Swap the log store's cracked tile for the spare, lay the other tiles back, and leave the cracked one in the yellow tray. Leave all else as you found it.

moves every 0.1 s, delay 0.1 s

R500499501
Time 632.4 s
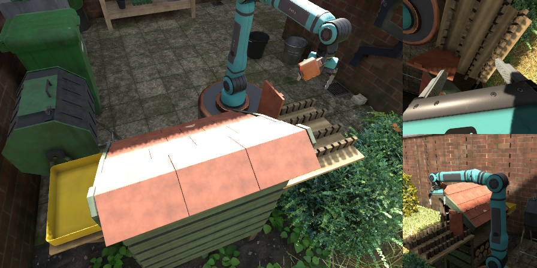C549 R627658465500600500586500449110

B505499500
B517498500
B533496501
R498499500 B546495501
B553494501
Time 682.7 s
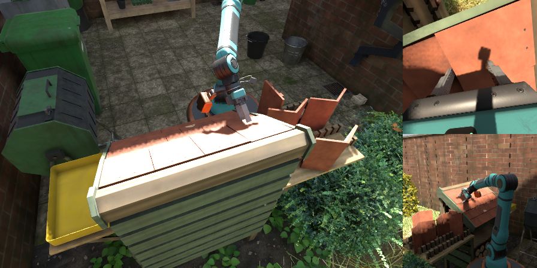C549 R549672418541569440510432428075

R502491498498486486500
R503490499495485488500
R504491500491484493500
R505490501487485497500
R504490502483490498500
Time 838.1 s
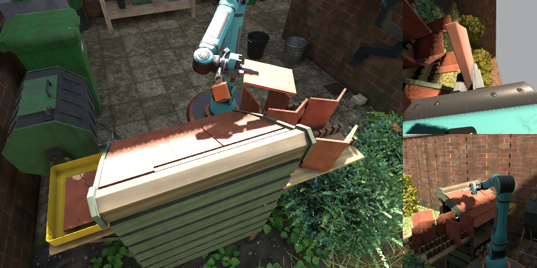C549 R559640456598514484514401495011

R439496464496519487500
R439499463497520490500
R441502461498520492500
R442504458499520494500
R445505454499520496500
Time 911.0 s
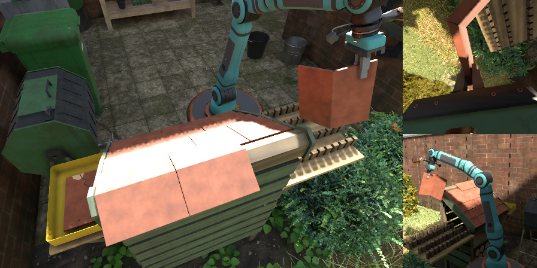C549 R627605405528593476499525597011

R460458494490523504500
R457467491491523505500
R454477486491523506500
R451484482491523508500
R450492477491523509500
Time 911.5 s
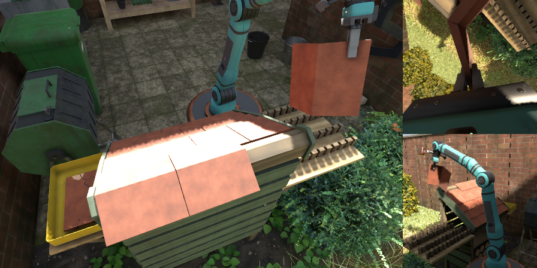C549 R607588400508589455533540585011

R448498474492523509500
R448504472493522509500
R448508470493522510500
R450510468493523511500
R452511467493523511500
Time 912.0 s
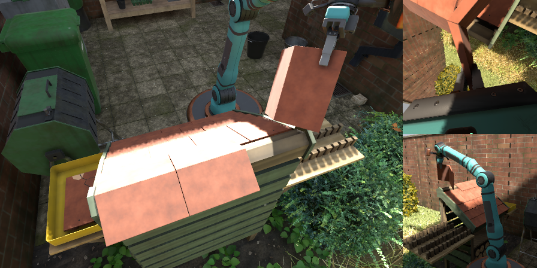C549 R583588387478581445556556561011

R454513467493523510500
R457514469493522509500
R465516475494518508500
R475516482495513507500
R486514491497507505500
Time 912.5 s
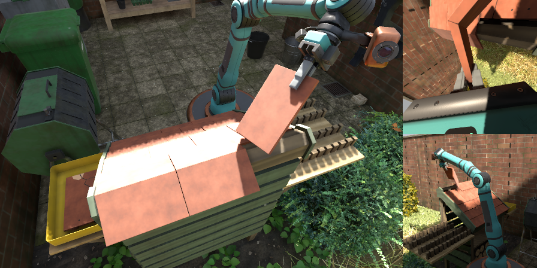C549 R562596371449570450565569531011

R493510498500504504500
R498506501
hold
R500498501
R499496502500500504500
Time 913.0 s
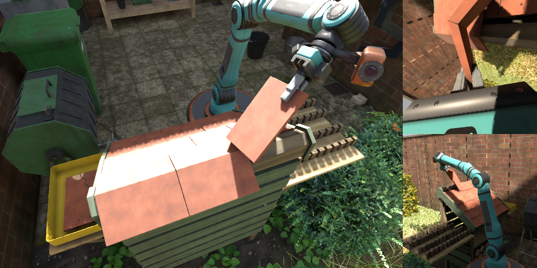C549 R558602368444567452565572524011

hold
R500496502
R500496502501500503500
R507503500503500507505
R518516496506500514500
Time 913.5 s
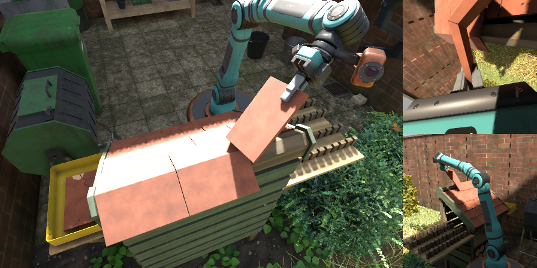C549 R558602368443566451565573524011

R529526492508501519500
R534528490508500520505
R533526491507499520500
R531526493506498520500
R529529493506498519500
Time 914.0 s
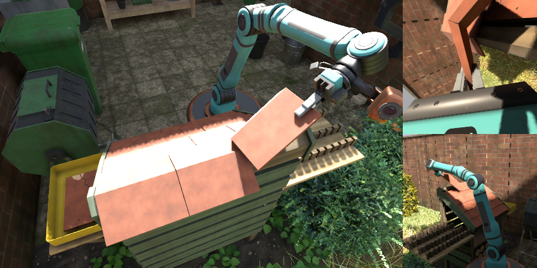C549 R570613364427554459544584532011

R527531494507498517500
R525533495510500513500
R523534496513503507500
R523539498517506501500
R522541499518508498505
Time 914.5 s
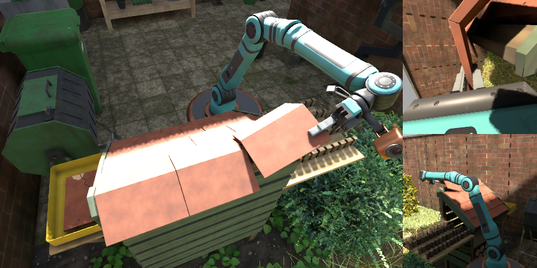C549 R582629361415539464522587543013

R518539501518510498500
R514536501517511497505
R507529502514512493505
R500517501510511489505
R492506500508509488505
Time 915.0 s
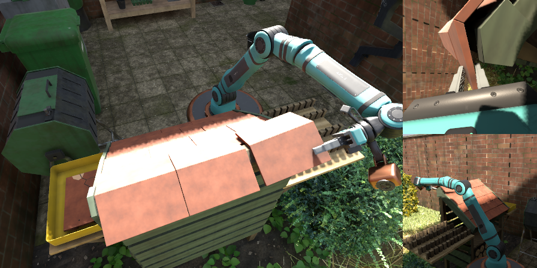C549 R590647359411543486527575560025

R483500498506507489505
R481501497504506492505
R484504498502505496505
R491509500502505499505
R495509502502504500505
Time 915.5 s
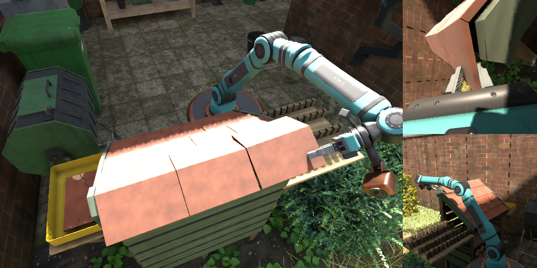C549 R586649358416553496540568561033

R496509502502504500505
R496508501499503500500
R496506500498503500505
R497500502500501499505
hold
